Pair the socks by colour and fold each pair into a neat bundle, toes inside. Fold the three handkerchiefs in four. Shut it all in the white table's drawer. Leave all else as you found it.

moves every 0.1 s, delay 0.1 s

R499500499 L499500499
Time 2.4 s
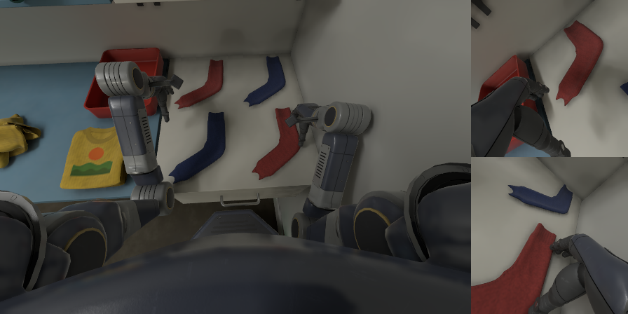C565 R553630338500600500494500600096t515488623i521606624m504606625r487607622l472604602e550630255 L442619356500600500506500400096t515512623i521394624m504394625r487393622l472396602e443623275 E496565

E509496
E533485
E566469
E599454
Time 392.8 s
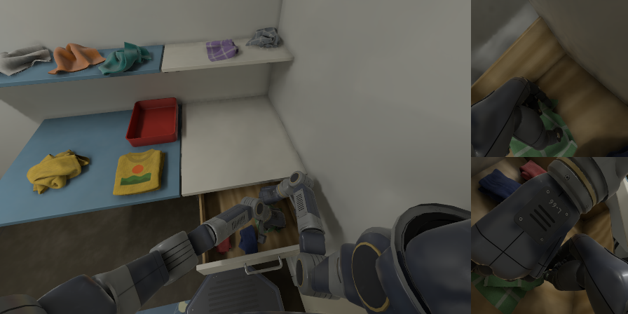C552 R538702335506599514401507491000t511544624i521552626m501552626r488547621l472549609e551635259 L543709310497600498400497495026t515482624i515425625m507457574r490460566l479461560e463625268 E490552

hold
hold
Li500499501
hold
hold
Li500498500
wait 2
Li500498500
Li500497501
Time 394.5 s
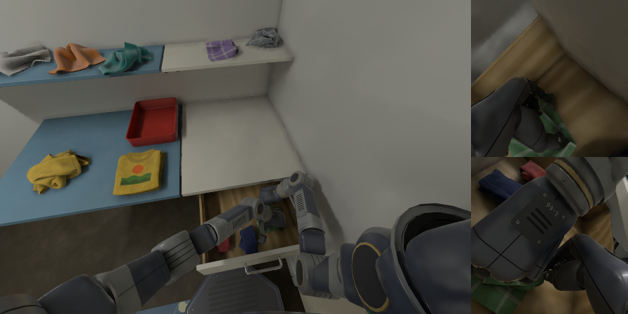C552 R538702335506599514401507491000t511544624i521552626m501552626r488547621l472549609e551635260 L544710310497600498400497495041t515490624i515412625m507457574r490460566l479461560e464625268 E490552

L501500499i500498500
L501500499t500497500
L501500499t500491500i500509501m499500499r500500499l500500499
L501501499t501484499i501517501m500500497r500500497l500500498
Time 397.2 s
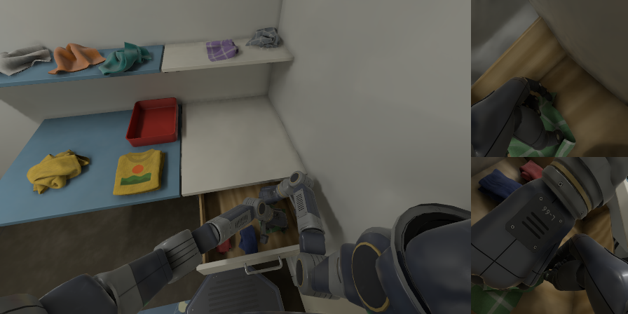C552 R538702335506599514401507491000t511544624i521552626m501552626r488547621l472549609e551635260 L545710310497600498400497495037t512487625i521414625m506456568r490459561l479460555e466624269 E490552

hold
hold
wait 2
L498492498
L497482498
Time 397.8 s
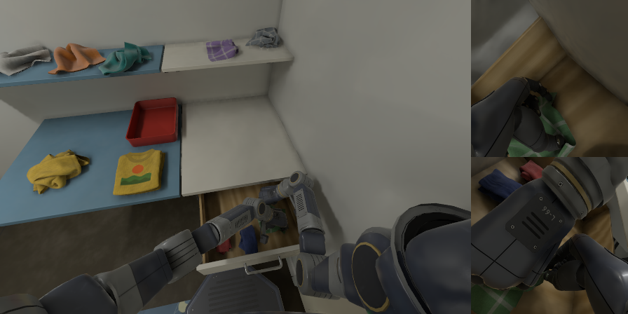C552 R538702335506599514401507491000t511544624i521552626m501552626r488547621l472549609e551635260 L545710310497600498400497495041t512492625i521414625m506456568r490459561l479460555e466624269 E490552

L495474499500498500500
L489472498499497499500
L484477497499497499500
L489489498
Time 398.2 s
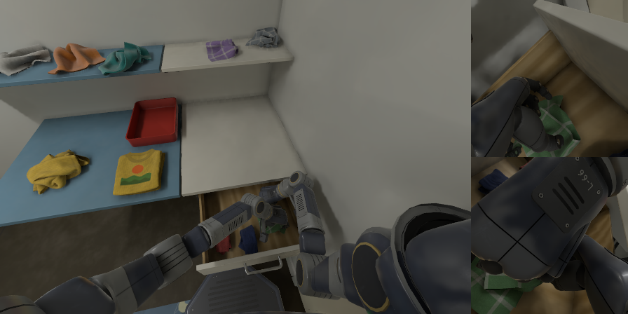C552 R538702335506599514401507491000t511544624i521552626m501552626r488547621l472549609e551635259 L543701309497600498400497493042t512492625i521412625m506456568r490459561l479460555e458627266 E490552

hold
L499501500500500500500
hold
L499500499
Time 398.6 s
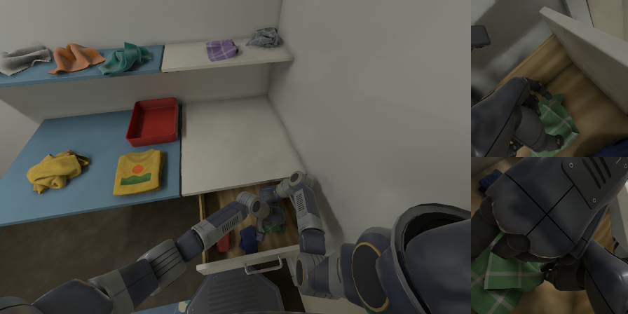C552 R538702335506599514401507491000t511544624i521552626m501552626r488547621l472549609e551635259 L540697309498600497400498491042t512492625i521412625m506456568r490459561l479460555e455629264 E490552

L494496498500499500500
L488491498500498499500
L481486497500496499500
L475482497500495499500
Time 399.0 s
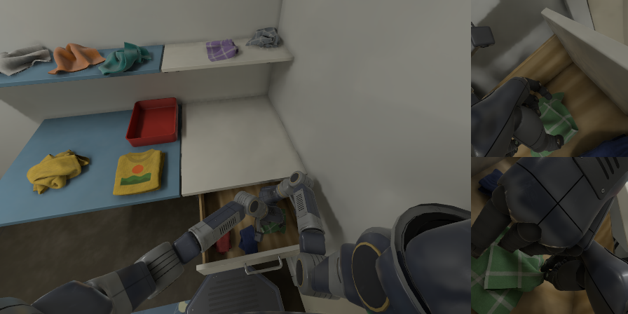C552 R538702335506599514401507491000t511544624i521552626m501552626r488547621l472549609e551635259 L538696309498600497401498490042t512492625i521412625m506456568r490459561l479460555e453630261 E490552

L470479497500494498500
L467478497500492498500
L465478498500491498500
L464478499500490498500
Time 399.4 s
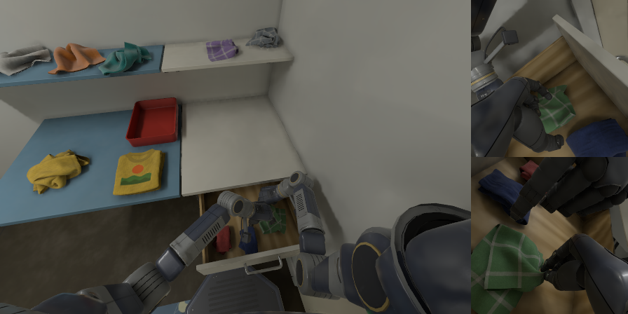C552 R538702335506599514401507491000t511544624i521552626m501552626r488547621l472549609e551635259 L525686308502600497402501479042t512492625i521412625m506456568r490459561l479460555e446634249 E490552

L464478499500489498500
L464478499500489497500
L464479500500489497500
L465479500500489498500
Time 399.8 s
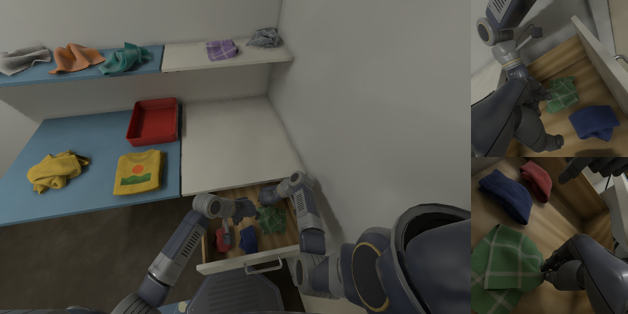C552 R538702335506599514401507491000t511544624i521552626m501552626r488547621l472549609e551635260 L510676308507600499407506463042t512492625i521412625m506456568r490459561l479460555e444636234 E490552

L466479500501488498500
L468480500501488498500
L470481500501487499500
L470481500502486499500
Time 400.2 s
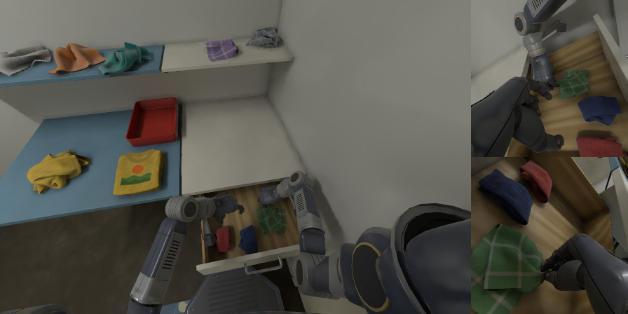C552 R538702335506599514401507491000t511544624i521552626m501552626r488547621l472549609e552635260 L495666308510599501416510447042t512492625i521412625m506456568r490459561l479460555e446635224 E490552

L471482500503486499500
L472482501503486500500
L473482501502487500500
L474483501502487500500
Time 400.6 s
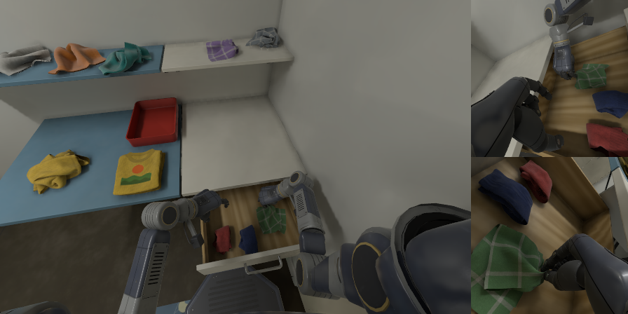C552 R538702335506599514401507491000t511544624i521552626m501552626r488547621l472549609e552635260 L483658309511599508429513431042t512492625i521412625m506456568r490459561l479460555e449634216 E490552

L476485501503487499500
L478486501503487499500
L482488500502490500500
L486491500501492500500
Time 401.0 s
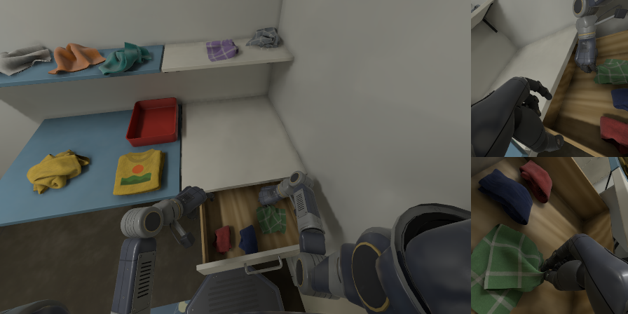C552 R538702335506599514401507491000t511544624i521552626m501552626r488547621l472549609e552635260 L472650310510599514445517418042t512492625i521412625m506456568r490459561l479460555e451633212 E490552

L491496500501495500500
hold
L499500499500500500500
hold
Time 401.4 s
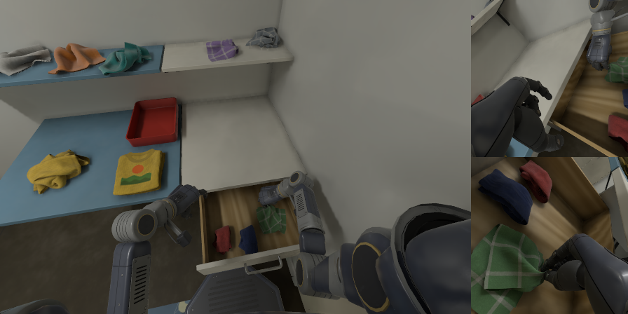C552 R538702335506599514401507491000t511544624i521552626m501552626r488547621l472549609e552635260 L468648311509598516451518414042t512492625i521412625m506456568r490459561l479460555e452632211 E490552

hold
R500499499500501499500
R501499498500503499500
R502498498500504498500
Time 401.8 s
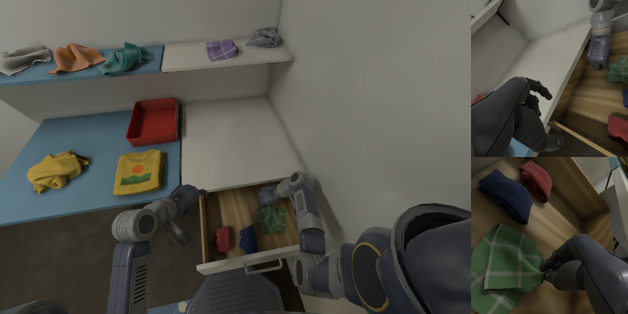C552 R538702335507599514401508491000t511544624i521552626m501552626r488547621l472549609e551635259 L469647311509598515451518414042t512492625i521412625m506456568r490459561l479460555e452632211 E490552

R504498498500505497500
R505498497500506497500
R505498497500507497500
R505499498500508496500
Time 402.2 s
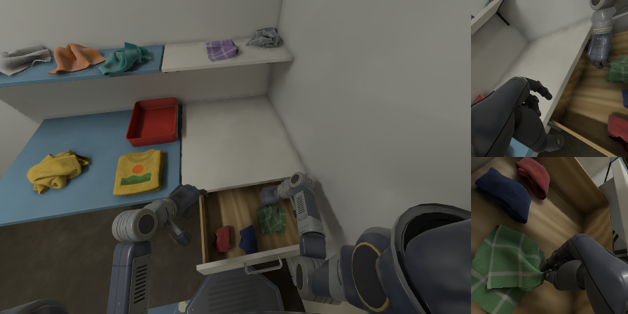C552 R540701334511598514401511499000t511545624i521552626m501552627r488547621l472549609e551636257 L469647311509598515451518414042t512492625i521412625m506456568r490459561l479460555e452632211 E490552

R505499498500508496500
R505499497500507497500
R506500497500507497500
R506500497500508496500
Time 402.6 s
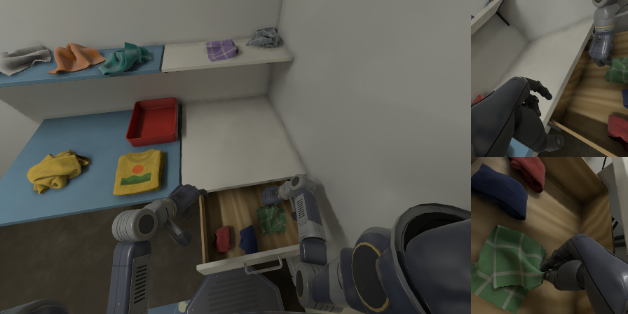C552 R543700333518598512402516510000t511545624i521552626m501552627r488547621l472549609e550636254 L469647311509598515451518414042t512492625i521412625m506456568r490459561l479460555e452632211 E490552

R505500497500508496500
R505500498500507497500
R505500497499507497500
R506500497499508496500t509539477
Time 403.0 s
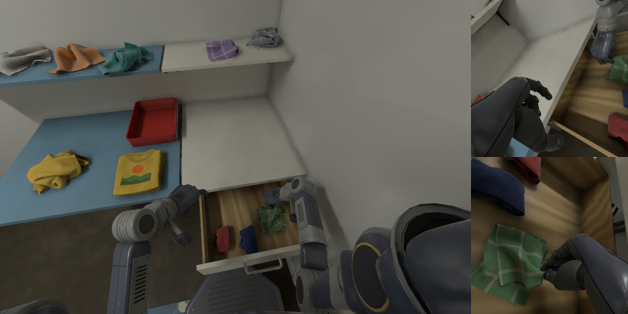C552 R546700332524597509405521522000t512545624i521552626m501552627r488547621l472549609e550636251 L469647311509598515451518414042t512492625i521412625m506456568r490459561l479460555e452632211 E490552

R506501498500507496500
R506502498499507497500
R506503497499508497500
R506504497500508496500
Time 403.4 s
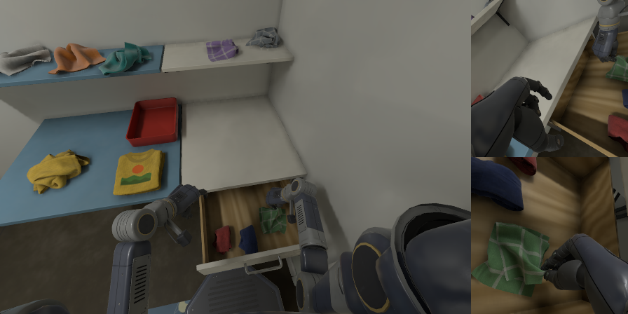C552 R549701332529595505409527532000t512546624i521553626m501552627r488547621l472549609e550636249 L469647311509598515451518414042t512492625i521412625m506456568r490459561l479460555e452632211 E490552

R506504497499507496500
R506503498499507497500
R506504498500508497500
R505505497500507497500
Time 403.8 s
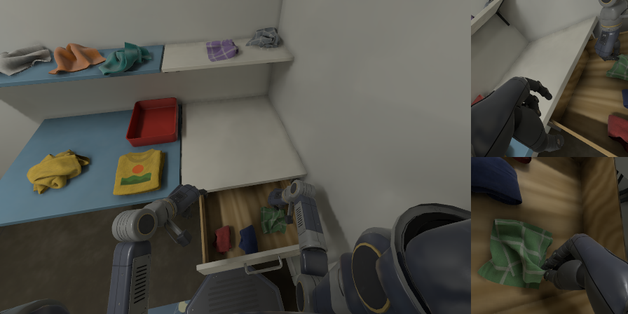C552 R552702331534594500414531541000t512546624i521553626m501552627r488547621l472549609e549636248 L469647311509598515451518414042t512492625i521412625m506456568r490459561l479460555e452632211 E490552

R504506498499506498500
R504507498499505498500
R503506498499503498500
R501504498500502499500
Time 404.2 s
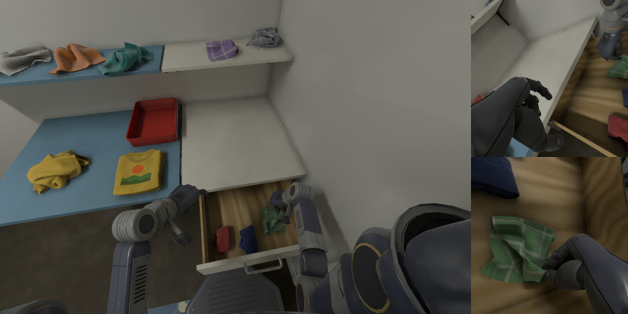C552 R555705330538592495420535549000t512546624i521553626m501552627r488547621l472549609e549636247 L469647311509598515451518414042t512492625i521412625m506456568r490459561l479460555e452632211 E490552

hold
hold
hold
R499501502500499500500
R499501504500498500500
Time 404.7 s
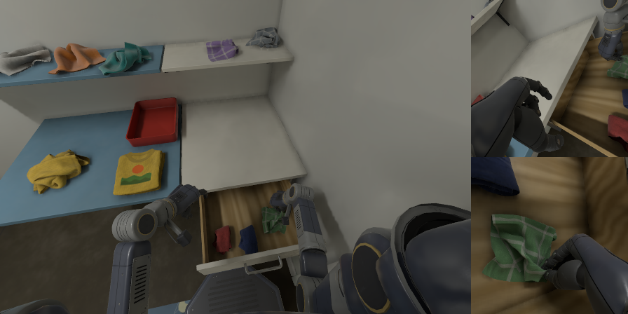C552 R555706329538592494422536551000t512546624i521553626m501552627r488547621l472549609e549636247 L469647311509598515451518414042t512492625i521412625m506456568r490459561l479460555e452632211 E490552

R499501505500498500500
R499501505500498500500
R499501505500498500500
R499502504500498500500
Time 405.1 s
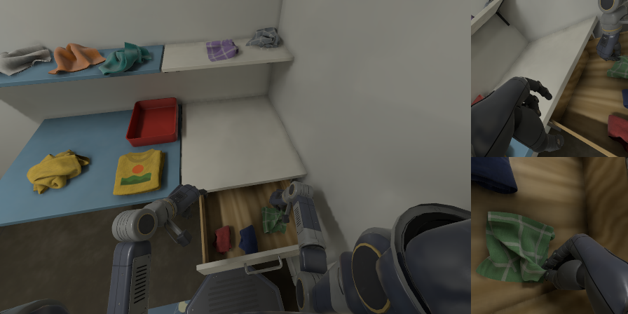C552 R555706332539592495420536548000t512546624i521553626m501552627r488547621l472549609e550636250 L469648311509598515451518414042t512492625i521412625m506456568r490459561l479460555e452632211 E490552

R499501503
hold
hold
hold
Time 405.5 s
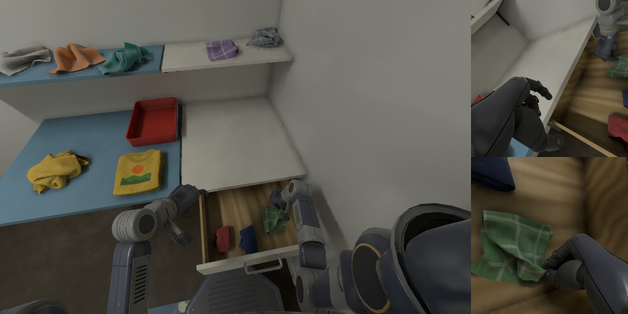C552 R555707333539592496419536547000t512546624i521553626m501552627r488547621l472549609e550636251 L469647311509598515451518414042t512492625i521412625m506456568r490459561l479460555e452632211 E490552

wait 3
Rt508533482i498478490m504488493r499502501l500502501
Rt505513493i499494496m503497496r500505500l499507501
Rt503490500i500509500m502509499r499515501l499514501
Rt503483501i500511499m501513499r500512500l500514500
Rt504480502i499511499m502511499l500509500
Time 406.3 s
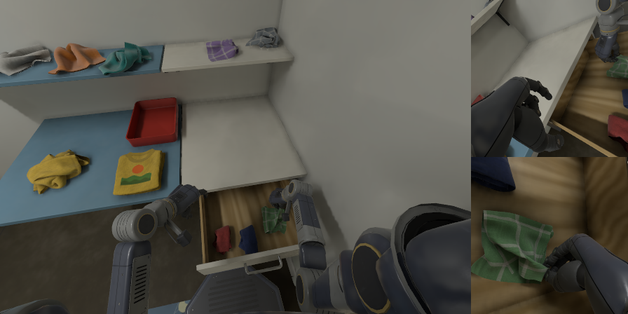C552 R555707333539592496419536547000t512546623i521556626m503556626r488553621l471556610e550636251 L469648311509598515451518414042t512492625i521412625m506456568r490459561l479460555e452632211 E490552

Rt501487501i500507499m501506499r500506500l501506499
Rt500496500i500502500m500501500
hold
hold
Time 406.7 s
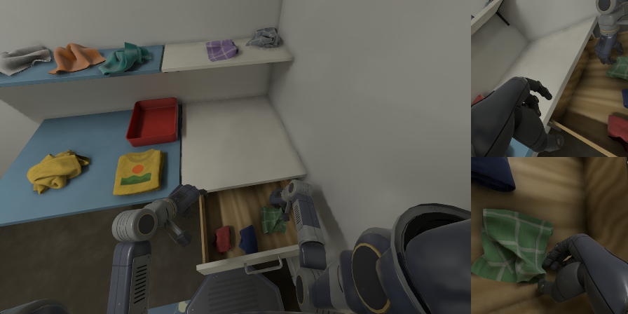C552 R555707333539592496419536547024t515528624i521566625m504566625r487564622l472566609e550636251 L469647311509598515451518414042t512492625i521412625m506456568r490459561l479460555e452632211 E490552

Rt500501500i500499500
R499498499
R498495499
R497489499501502501500
R498483499501504501500
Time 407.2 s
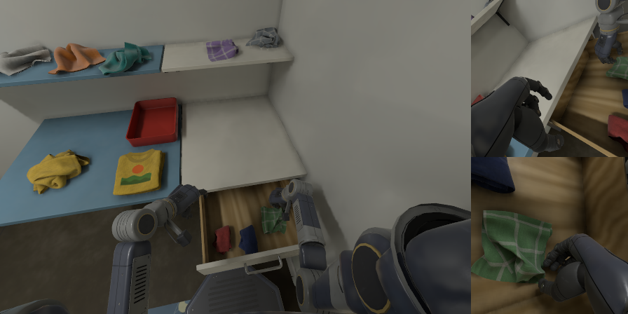C552 R555705333538592496419536547021t515529624i521565625m504565625r487565622l472567609e550636251 L469648311509598515451518414042t512492625i521412625m506456568r490459561l479460555e452632211 E490552

R499482497501505501500
R498484497501507501500
R498488496502510501500
R498492495502512502500
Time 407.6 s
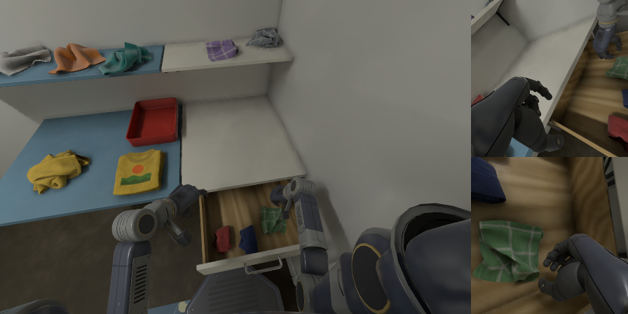C552 R554698333536593494423533554021t515529624i521565625m504565625r487565622l472567609e550636248 L469647311509598515451518414042t512492625i521412625m506456568r490459561l479460555e452632211 E490552

R499494494503514502500
R499495493503514502500
R499496492503514502500
R499497492503514502500
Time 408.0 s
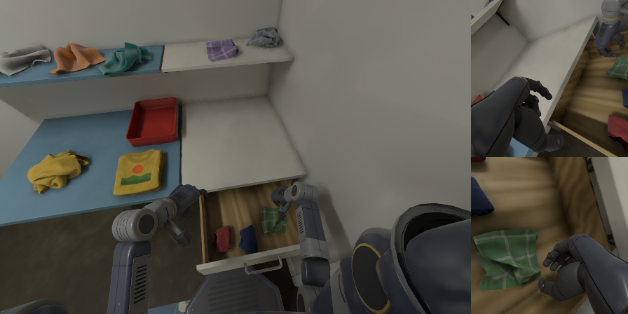C552 R554695330532594491434529570021t515529624i521565625m504565625r487565622l472567609e549635242 L469648311509598515451518414042t512492625i521412625m506456568r490459561l479460555e452632211 E490552

R498497491503514502500
R499498491504514502500
R499499492504514502500
R499499493503514501500
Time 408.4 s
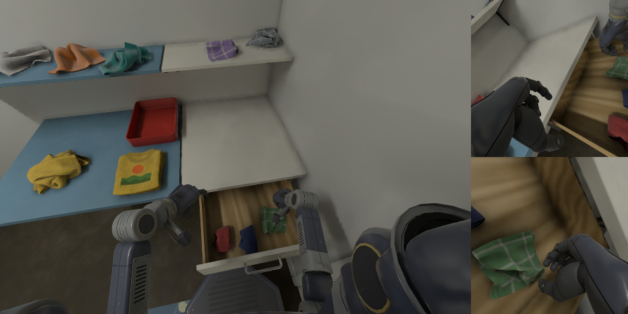C552 R553694327526596490450523584021t515529624i521565625m504565625r487565622l472567609e547634235 L469648311509598515451518414042t512492625i521412625m506456568r490459561l479460555e452632211 E490552

R499500493504514501500
R499500493504514501500
R499500493504514501500
R499500494504514500500
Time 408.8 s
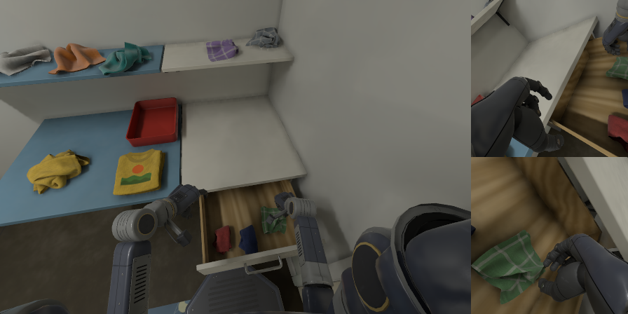C552 R553694323522597490472516595021t515529624i521565625m504565625r487565622l472567609e546632229 L469648311509598515451518414042t512492625i521412625m506456568r490459561l479460555e452632211 E490552

R498502493504514500500
R499502493504514501500
R499502494504513501500
R499502495504512500500
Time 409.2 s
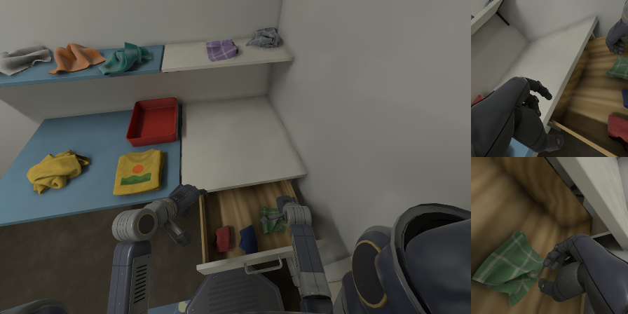C552 R553694321518598492493510599021t515529624i521565625m504565625r487565622l472567609e544630223 L469647311509598515451518414042t512492625i521412625m506456568r490459561l479460555e452632211 E490552

R499502495503511500500
R499502496503509500500
R499501498502505500500
R499501498
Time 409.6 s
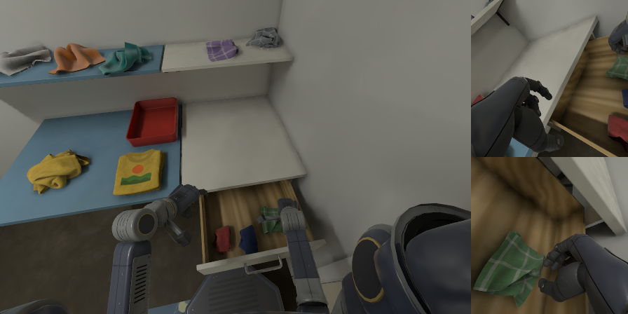C552 R553695319517598494508505600021t515529624i521565625m504565625r487565622l472567609e541628220 L469647311509598515451518414042t512492625i521412625m506456568r490459561l479460555e452632211 E490552

hold
hold
Rt500501500i500503500r500499500l500499500
Rt500503500i500512500m501486494r501484494l502486497
Rm501484492
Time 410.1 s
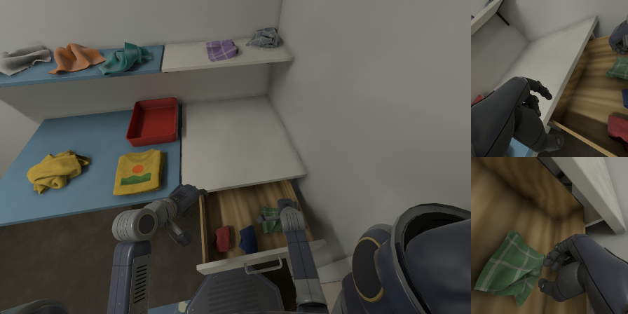C552 R553695319517598494508505600021t515529624i521565625m504565625r487565622l472567609e541628220 L469647311509598515451518414042t512492625i521412625m506456568r490459561l479460555e452632211 E490552

Ri500513500m501485492r501485493l503487496
Ri500510500m501486490r502486491l505488494
Rm501487490r502487491l505488494
Rm501488489r502488490l504489493
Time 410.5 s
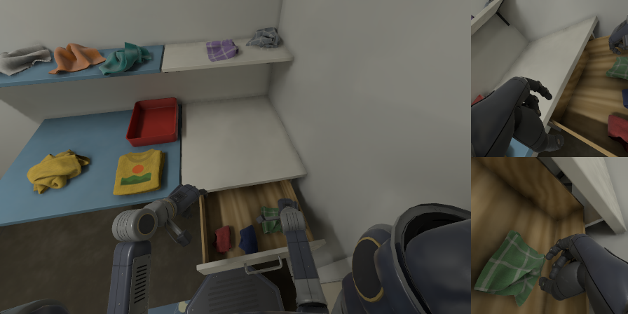C552 R553695319517598494508505600016t515532624i521582625m505544614r489543611l477548603e541628220 L469647311509598515451518414042t512492625i521412625m506456568r490459561l479460555e452632211 E490552

Rm500489488r502489489l504490492
Rm500490488r501490488l504490491
Rm500493490r501492489l505492491
Rm500496491r500495491l504494492
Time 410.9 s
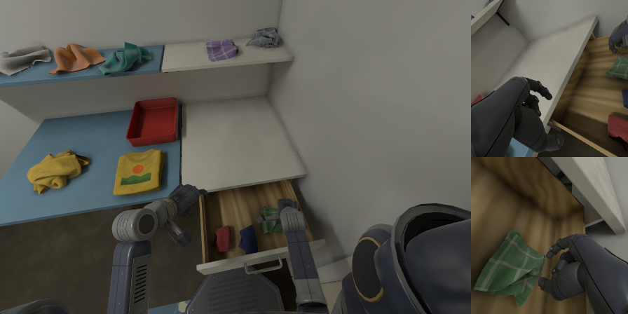C552 R553695319517598494508505600013t516531624i521584625m505533602r491530599l480536595e541628220 L469647311509598515451518414042t512492625i521412625m506456568r490459561l479460555e452632211 E490552

Rr500498493l503497493
Rm500497492r500500495l503498494
Rm500498493r500501495l503499494
R499502500m500499493r500501496l503499494
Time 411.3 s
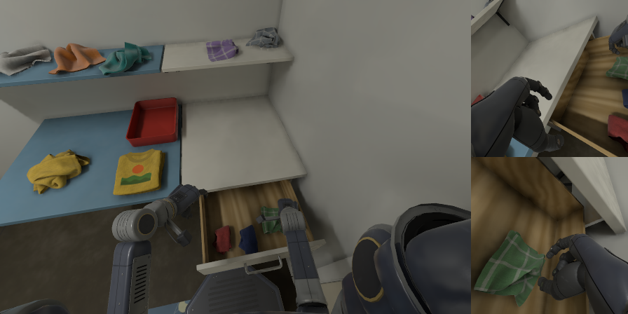C552 R553695319517598494508505600011t517531624i521584625m505530595r492525588l481530586e541628220 L469647311509598515451518414042t512492625i521412625m506456568r490459561l479460555e452632211 E490552

R500504500501500500500m500499494r500501496l503499495
R500505499502501500500m500500494r500501496l503499495
R500507499502501500500m501500494r499501496l503500495
R500508500m501501494r499502496l502500495
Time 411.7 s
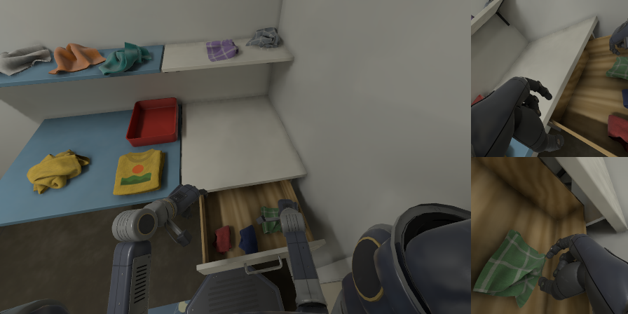C552 R553697319517598495509504600011t516531624i521584625m505530589r492526582l481529581e541628220 L469648311509598515451518414042t512492625i521412625m506456568r490459561l479460555e452632211 E490552

R501508500502501499500m500501494r499502496l502501495
R500508500503501499500m500501495r499502496l502501495
R499509499m500501495r500502496l502501495
R499509499501500500500m500502495r500502496l502501495
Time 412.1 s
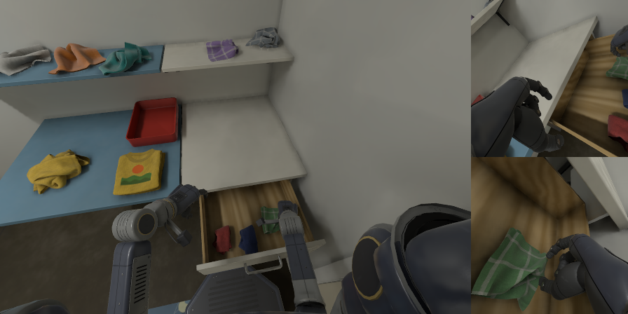C552 R554701320517598498510500600011t515532624i521584625m506531581r492528575l481530574e540628220 L469647311509598515451518414042t512492625i521412625m506456568r490459561l479460555e452632211 E490552

R500509500m500502495r499502496l502501495
R500509500m500502496r499502496l501501495
R499509501m500503496r499503496l501501495
R498508501r499503497l501502496
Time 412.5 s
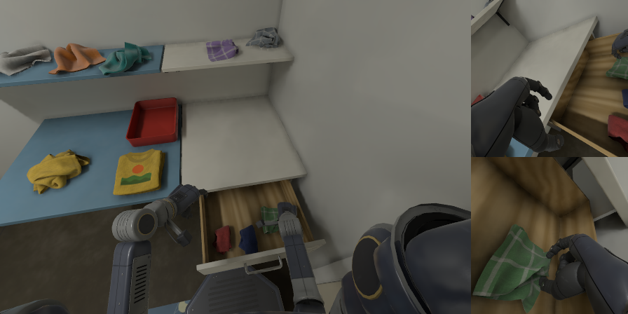C552 R554704320517598498510500600012t515532624i521584625m506534575r491530570l481531568e540628221 L469647311509598515451518414042t512492625i521412625m506456568r490459561l479460555e452632211 E490552

R498507502l501502496
R498506503l501502496
R498506504
R498505503
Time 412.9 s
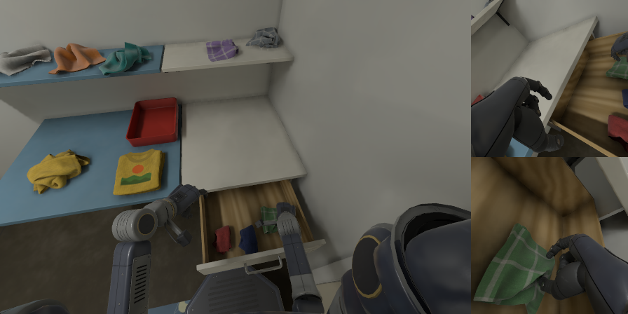C552 R554707321517598498510500600013t515532624i521584625m506536572r491533567l480533563e541629223 L469647311509598515451518414042t512492625i521412625m506456568r490459561l479460555e452632211 E490552

R499504501
R499503500
hold
hold
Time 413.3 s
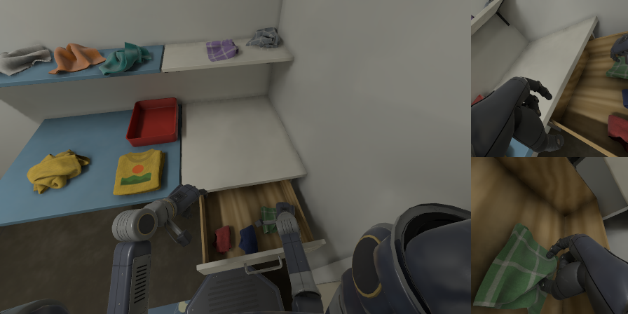C552 R554709322517598498510500600013t515532624i521584625m506536572r491533567l480533562e541630224 L469648311509598515451518414042t512492625i521412625m506456568r490459561l479460555e452632211 E490552

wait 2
R499501499
R499502499
R499502499
hold
R499502499
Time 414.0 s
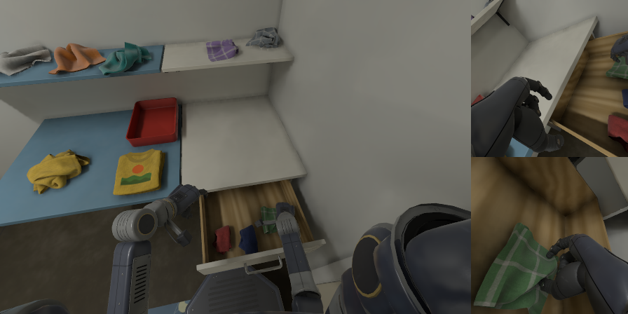C552 R554709322517598498510500600013t515532624i521584625m506536572r491533567l480533562e541630224 L469647311509598515451518414042t512492625i521412625m506456568r490459561l479460555e452632211 E490552

hold
R499502499
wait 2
R500503499
R500503499501501500500
